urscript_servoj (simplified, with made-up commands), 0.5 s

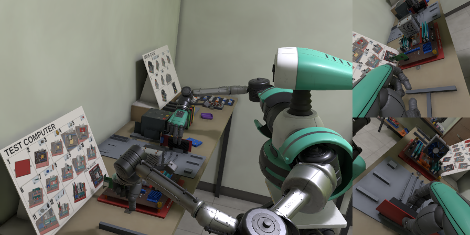R joints 96 93 -101 88 132 -73 -89, 399 -460 886, 1 5 -100, 29 96 5, 14, tips 15 32 125, 24 61 125, 6 61 126, -10 40 66, -22 39 59. L joints 75 53 -57 90 104 -79 -48, 526 195 966, 0 0 -100, -18 98 0, 8, tips 17 -31 106, 18 -64 108, 6 -44 74, -10 -40 66, -22 -39 60. Torso joints 233. Base. Camera 435 1057 1565, -1 -94 -35, -99 -3 10
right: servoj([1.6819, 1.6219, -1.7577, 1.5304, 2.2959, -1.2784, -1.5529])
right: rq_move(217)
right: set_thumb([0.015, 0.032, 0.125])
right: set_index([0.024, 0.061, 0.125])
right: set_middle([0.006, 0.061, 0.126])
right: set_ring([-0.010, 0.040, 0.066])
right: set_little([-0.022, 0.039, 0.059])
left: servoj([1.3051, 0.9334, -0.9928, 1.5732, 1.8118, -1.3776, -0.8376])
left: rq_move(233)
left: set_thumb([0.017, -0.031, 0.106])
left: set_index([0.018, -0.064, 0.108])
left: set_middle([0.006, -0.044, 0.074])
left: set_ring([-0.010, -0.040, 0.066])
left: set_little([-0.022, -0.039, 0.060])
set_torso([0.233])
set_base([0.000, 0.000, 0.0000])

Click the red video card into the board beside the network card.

right: servoj([1.6833, 1.6261, -1.7547, 1.5364, 2.2933, -1.2803, -1.5481])
right: rq_move(255)
right: set_thumb([0.018, 0.061, 0.114])
right: set_index([0.022, 0.049, 0.121])
right: set_middle([0.005, 0.045, 0.119])
right: set_ring([-0.010, 0.040, 0.063])
right: set_little([-0.020, 0.039, 0.056])
left: set_thumb([0.017, -0.030, 0.106])
left: set_little([-0.021, -0.039, 0.060])
set_base([0.000, 0.000, -0.0002])
